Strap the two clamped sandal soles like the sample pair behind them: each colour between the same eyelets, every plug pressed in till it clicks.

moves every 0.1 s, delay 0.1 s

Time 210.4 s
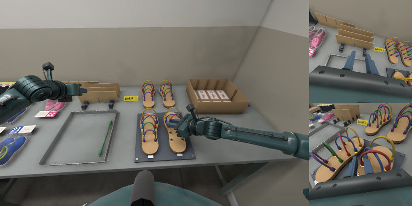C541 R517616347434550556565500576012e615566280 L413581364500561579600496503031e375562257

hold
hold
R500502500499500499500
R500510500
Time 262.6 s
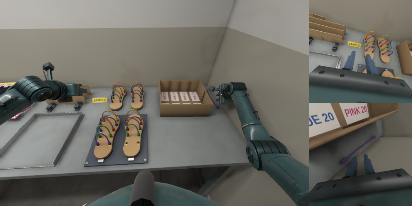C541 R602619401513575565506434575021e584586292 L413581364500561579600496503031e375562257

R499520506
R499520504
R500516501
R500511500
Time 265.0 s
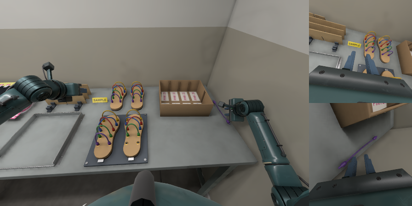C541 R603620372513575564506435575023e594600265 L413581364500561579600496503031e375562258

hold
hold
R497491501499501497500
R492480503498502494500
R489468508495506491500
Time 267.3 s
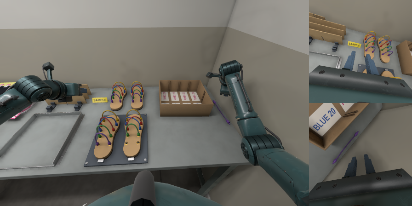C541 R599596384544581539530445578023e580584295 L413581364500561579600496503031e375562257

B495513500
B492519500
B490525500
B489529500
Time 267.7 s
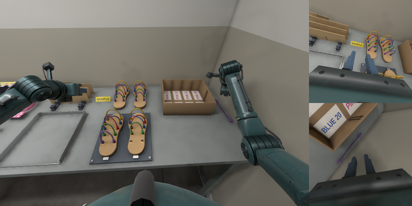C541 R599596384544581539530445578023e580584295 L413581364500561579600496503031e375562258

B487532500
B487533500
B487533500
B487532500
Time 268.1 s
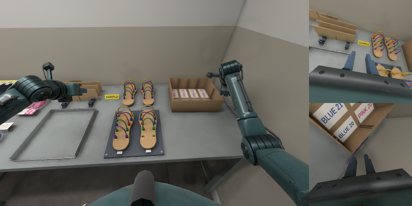C541 R599596384544581540530445578023e581584295 L413581364500561579600496503031e375562258

B488529500
B491524500
B493519500
B495513500
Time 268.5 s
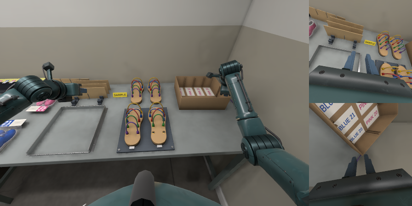C541 R599596384544581539530445578023e581584295 L413581364500561579600496503031e375562258

B497507500
hold
hold
hold
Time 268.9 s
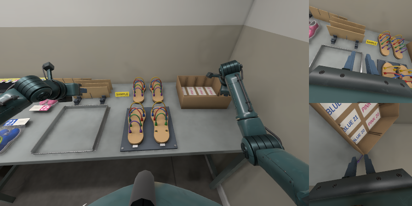C541 R599596384544581539530445578023e580584295 L413581364500561579600496503031e375562257

hold
R501500500501501501500
R509501500503506504500
R519502499506513507500
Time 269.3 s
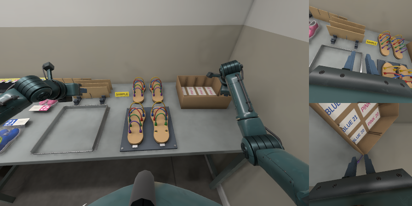C541 R601596384543581539535445576023e581584295 L413581364500561579600496503031e375562257

R530506496510521511500
R539511494511528515500
R544519492511533518500
R545525490510534519500
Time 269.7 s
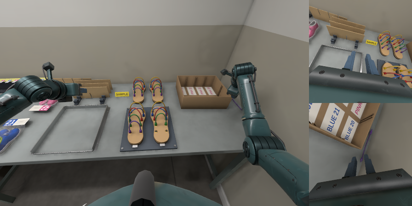C541 R617601382540584535572447545023e582584294 L413581364500561579600496503031e375562258

R543531489508531518500
R538533490506526516500
R526530493504516510500
R514524497502507505500
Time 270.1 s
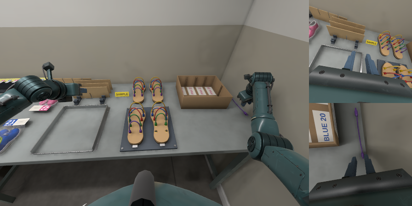C541 R632613378533590530592463510023e585582295 L413581364500561579600496503031e375562257

R505513499
hold
hold
R500500500
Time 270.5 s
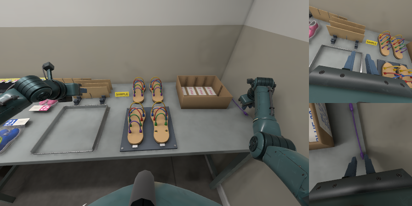C541 R634618377531590530594465507023e586582294 L413581364500561579600496503031e375562257

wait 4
R500500500500501500500
hold
hold
hold
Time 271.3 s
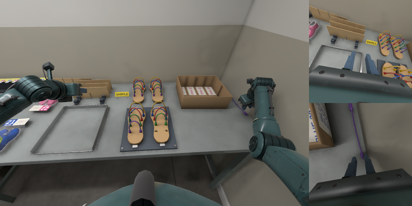C541 R634618377532590529594465506023e586582294 L413581364500561579600496503031e375562258

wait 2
R504512502500499500500
R509523504
R510526505
R509522506500499500497
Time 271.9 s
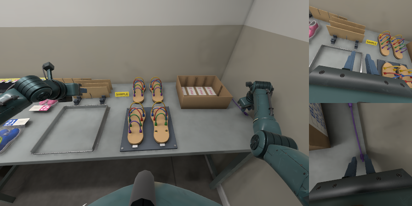C541 R637625379531590529594465507023e586581295 L413581364500561579600496503031e375562257

R506516504500499500497
R503509502
R501504501
R501504501500500500480
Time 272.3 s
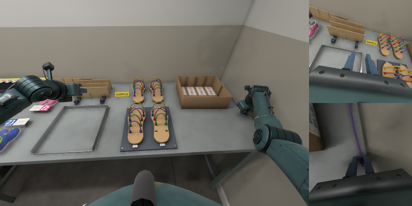C541 R639630380531590530594465508020e588576297 L413581364500561579600496503031e375562258

hold
hold
hold
hold
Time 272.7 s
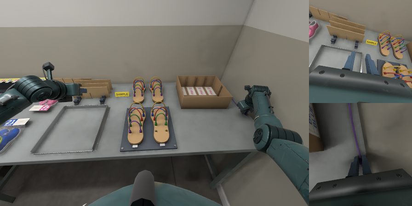C541 R639630380531590530593465508011e588576297 L413581364500561579600496503031e375562258

hold
R493496493498501501500
R486490483497501503500
R482489466497500509500e499532475
R480494449496500515500e503534467
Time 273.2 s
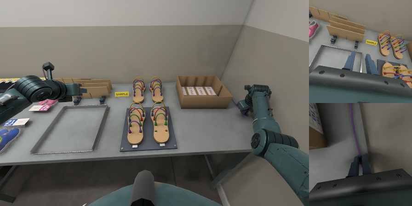C541 R636628377530591528594467508011e586581294 L413581364500561579600496503031e375562257

R485500441498500519500
R491505443500500520500
R496508456501501515500
R499509471501501509500
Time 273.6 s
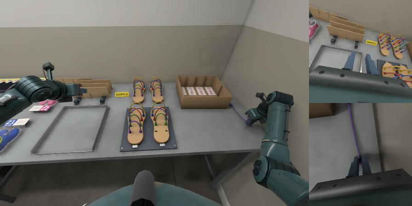C541 R630628351503596526600494508011e587597276 L413581364500561579600496503031e375562258

R500506485
R500502495
hold
hold
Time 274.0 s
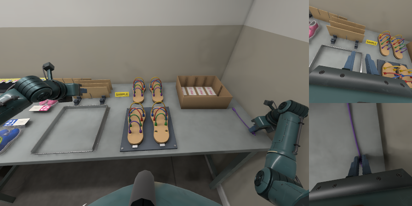C541 R629630346498596527600500508011e587599274 L413581364500561579600496503031e375562257

R500500500500500500510
R500500500500500500506
hold
hold
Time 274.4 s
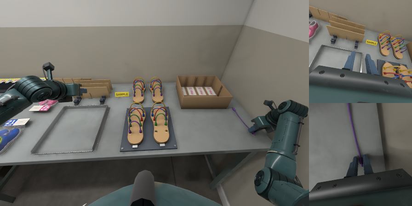C541 R629630346498596527600500508017e587599274 L413581364500561579600496503031e375562257

R500494503500500500505
R499483507
R498474520506502499509
R497472538516506498500
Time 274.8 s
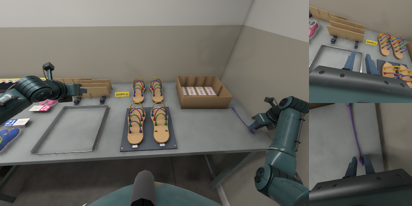C541 R629623350499595530600499506030e587597277 L413581364500561579600496503031e375562258

R496479550523506499500e487499512
R496491555526501501500e489499510
R496503547521497502500e494496509
R498511532513495502500
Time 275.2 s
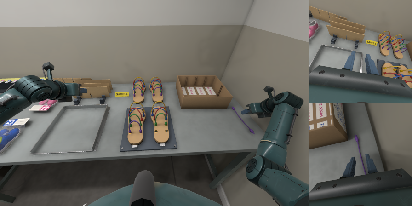C541 R627619372499580560600499503031e583595282 L413581364500561579600496503031e375562257

R499512517506495502500
R500507506
R500502501501499500500
hold
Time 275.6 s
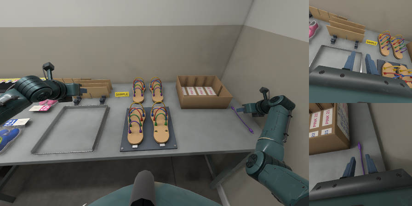C541 R627622376495577564600500508031e583594284 L413581364500561579600496503031e375562257

hold
hold
hold
hold
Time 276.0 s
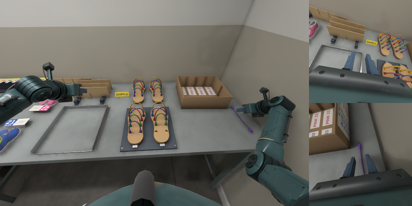C541 R627622376495577564600500508031e583594284 L413581364500561579600496503031e375562257

hold
hold
hold
hold
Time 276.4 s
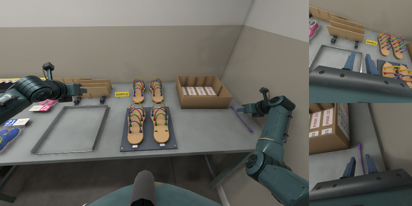C541 R627622376495577564600500508031e583594284 L413581364500561579600496503031e375562257

hold
R499501509
R499503518
R498508525500501500500
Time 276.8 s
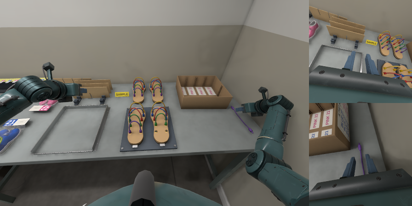C541 R627623380495577564600500508031e584591286 L413581364500561579600496503031e375562258

R498513527500502500500
R498516523
R498516516500501499491
R499512508
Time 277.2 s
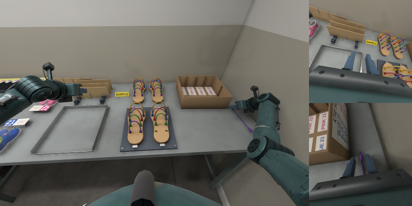C541 R626628389496577564600500506031e585585292 L413581364500561579600496503031e375562257

R500508502
hold
R500503500
hold
R500503500500500501479
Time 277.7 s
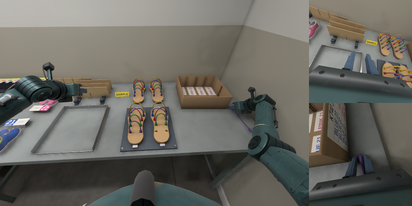C541 R626631391497577564600499505021e585583294 L413581364500561579600496503031e375562258

hold
hold
hold
hold
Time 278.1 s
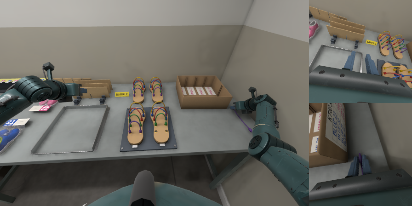C541 R626631391497576565600500505012e586583294 L413581364500561579600496503031e375562258

hold
R498491500
R497477499
R496459499
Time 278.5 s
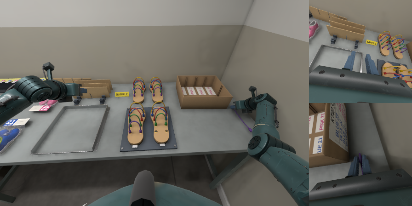C541 R626628390496577564600500505012e585583293 L413581364500561579600496503031e375562257

R492450498500499498500
R484446496501496493500
R476448492503491488500
R467457488504484480500e490520487
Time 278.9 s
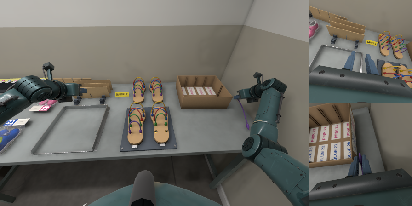C541 R619603388500575566599490512012e580587293 L413581364500561579600496503031e375562257

R460467485506478473500
R457479483506475471500
R457487483506473472500
R457494482505472472500
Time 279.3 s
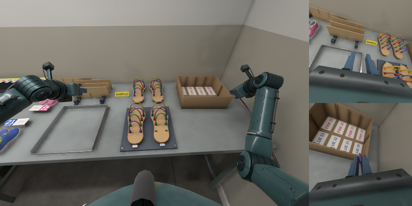C541 R601592381505568574576449541012e577597282 L413581364500561579600496503031e375562258

R457498481504471472500e510516470
R457501480503471472500e515511471
R456503480502471472500e516507475
R455505480500471472500
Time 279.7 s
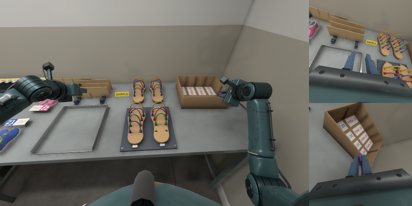C541 R581591372500562578526424560012e582603270 L413581364500561579600496503031e375562258

R455507479499471472500
R455508478499471472500
R454509477499472471500
R453510477499474471500
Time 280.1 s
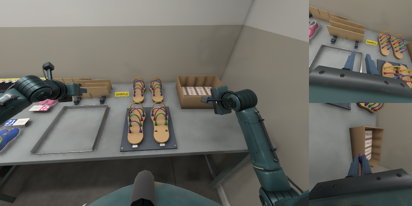C541 R561595362495564576465427559012e589603265 L413581364500561579600496503031e375562258

R453511477499475470500e510493504
R452513476499475469500
R452514475499476469500
R450516475500477469500
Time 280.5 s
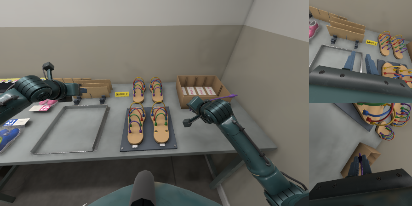C541 R540600351498567574418457537012e590601268 L413581364500561579600496503031e375562258

R449518475501477470500
R452521477502480473500
R458522480502484478500
R470521487501490486500e485503506
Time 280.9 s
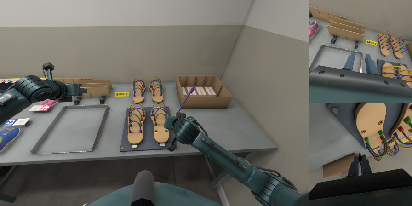C541 R519609341503565576400494508012e582602273 L413581364500561579600496503031e375562258

R483518495500496494500
R492511499500498499500
R497504499500499500500
hold
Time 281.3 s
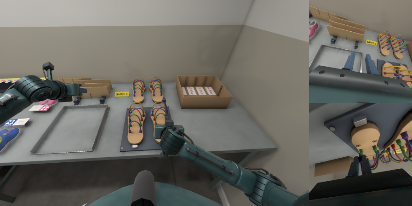C541 R515614340503564577400500504012e580603273 L413581364500561579600496503031e375562258

hold
hold
hold
R501499500
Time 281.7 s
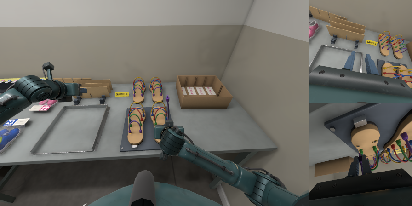C541 R515614339503564577400500504012e579603273 L413581364500561579600496503031e375562258

hold
hold
hold
hold
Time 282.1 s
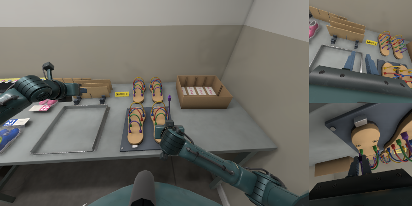C541 R515614339503564577400500504012e580603273 L413581364500561579600496503031e375562258

hold
hold
hold
R500507502
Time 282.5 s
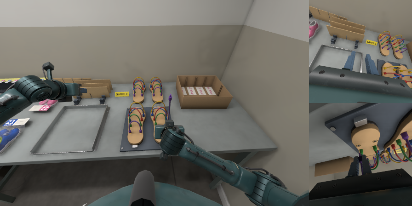C541 R515614339503564577400500504012e580603273 L413581364500561579600496503031e375562258

R500513502
R500513501
R500510500
R500508500
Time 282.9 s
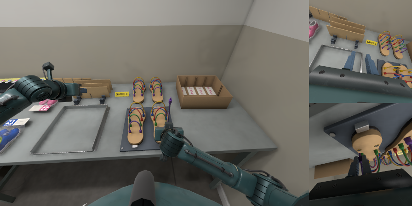C541 R515619340503564577400500504012e580603271 L413581364500561579600496503031e375562258

R500508500
R500509500
R500508499
R501507499
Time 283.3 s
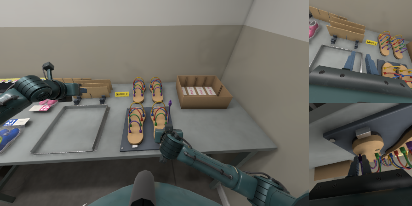C541 R515622340503563577400500504012e580604270 L413581364500561579600496503031e375562258

hold
hold
hold
R500502500
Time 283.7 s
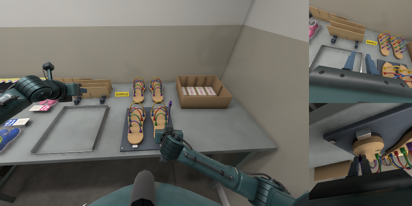C541 R515622340503563578400500504012e581604270 L413581364500561579600496503031e375562258

R500500500498500500510
R500499500499500500507
hold
hold
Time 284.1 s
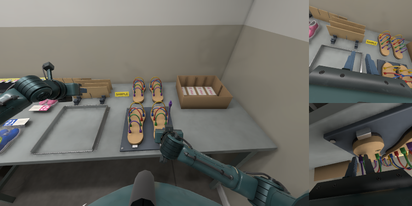C541 R515622340503564577400500504019e581604270 L413581364500561579600496503031e375562258

R500499500
R500492502
R500484504e498495510
R500485504
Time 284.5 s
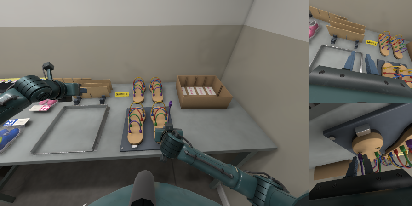C541 R515618341503564577400500504019e580603272 L413581364500561579600496503031e375562258

R501491504
hold
R500499501
R499500500500500500482
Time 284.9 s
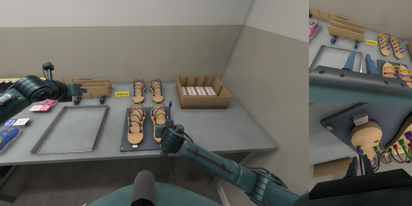C541 R515616342503564577400500504019e580602273 L413581364500561579600496503031e375562258

hold
hold
hold
hold
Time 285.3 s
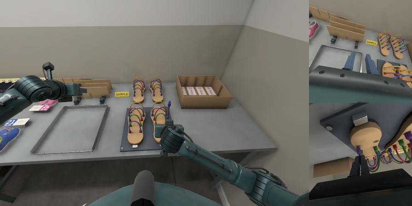C541 R515616342503564577400500504005e580602273 L413581364500561579600496503031e375562258

hold
R500502500
R501511500498500500500
R502520500497500499500
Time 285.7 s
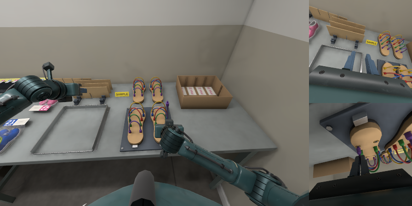C541 R515617342503564577400499504005e580602273 L413581364500561579600496503031e375562258

R502522499
R502523498496500499500
R502520498
hold
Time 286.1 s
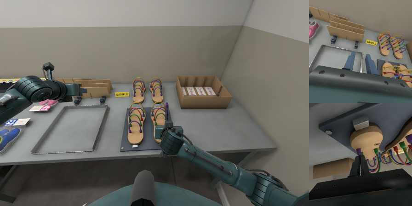C541 R515618343503563578400499504005e580603273 L413581365500561579600496503031e375562258

R502520497
R502518497
R501510498495500499500
R501501500497500499500
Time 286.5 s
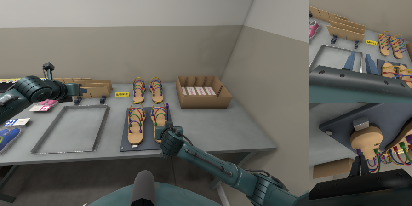C541 R515618342503563577400500504005e580603272 L413581364500561579600496503031e375562258

R501499501
hold
hold
hold
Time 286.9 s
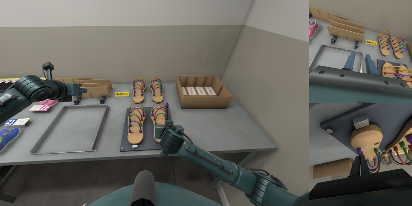C541 R515617342503564577400500504005e580603273 L413581364500561579600496503031e375562258

hold
R500502500500501500511
hold
R500501500500500500500
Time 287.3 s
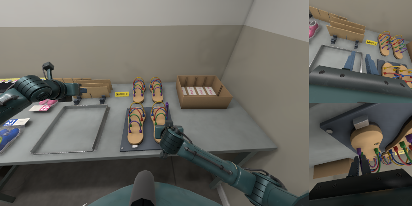C541 R515618342503564577400500504014e580603272 L413581364500561579600496503031e375562258

hold
R500499499500500500505
R500494493
R499486485e501499501
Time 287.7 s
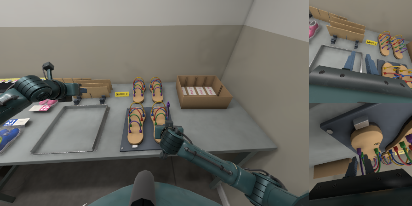C541 R515617341503564577400500504021e580603272 L413581364500561579600496503031e375562257

R498473481509500497500
R498460482522500494500
R499458485532502492500
R499463490538503492509e503500498
